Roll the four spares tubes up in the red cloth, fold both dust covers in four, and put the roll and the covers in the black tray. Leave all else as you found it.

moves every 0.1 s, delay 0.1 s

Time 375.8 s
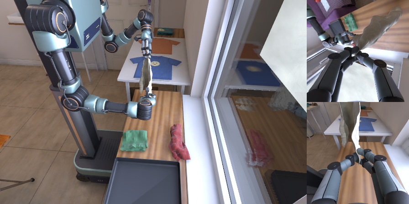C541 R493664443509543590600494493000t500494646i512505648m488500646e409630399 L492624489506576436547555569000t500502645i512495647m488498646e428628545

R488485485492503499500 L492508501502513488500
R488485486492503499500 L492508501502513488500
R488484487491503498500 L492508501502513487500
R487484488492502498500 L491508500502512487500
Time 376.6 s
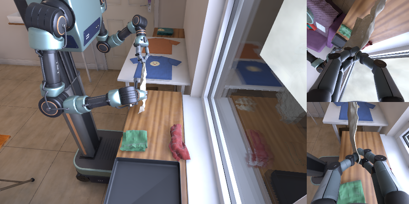C541 R483651433518563575598487487000t500494646i512505648m488500646e394627387 L486632490510577437585526546000t500502645i512496647m488498646e415628546

R488483497491503498500 L492510501502513488500
R487483498491502498500 L491510501502513488500
R487482498491502499500 L491511501503513487500
R488484498492503499500 L491510501503512488500
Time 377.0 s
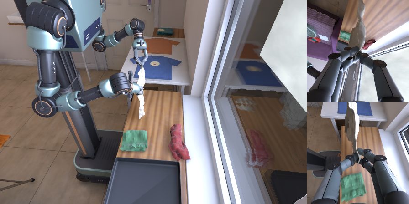C541 R478644431522573565597483485000t500494646i512505648m488500646e389626387 L482637490512577437596508528000t500502645i512496647m488498646e407627547

R490487500494502499500 L493508501502510490500
R493490501496501499500 L495506501501508493500
hold
R499498500499500500500 L499500500500501499500
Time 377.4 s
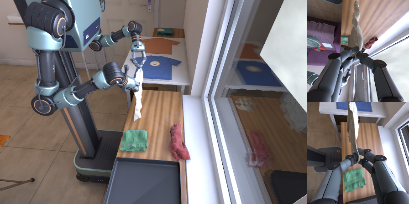C541 R475640431525577559597481484000t500494646i512505648m488500646e388626390 L480640491513577437598498517000t500502645i512496647m488498646e403626548

hold
hold
hold
hold
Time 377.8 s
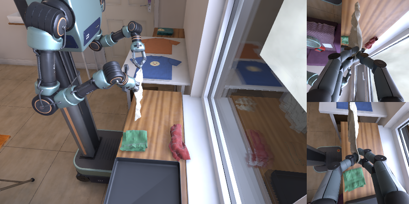C541 R475640431525577559597481484000t500494646i512505648m488500646e388626390 L480640490513577437598497517000t500502645i512496647m488498646e403626548

hold
hold
hold
hold
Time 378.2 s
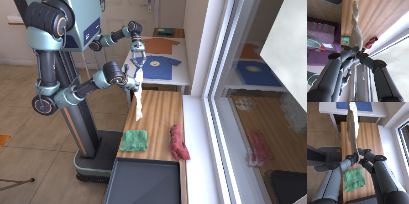C541 R475640431525577559597481484000t500494646i512505648m488500646e388626390 L480640491513577437598498517000t500502645i512496647m488498646e403626548

hold
hold
hold
hold
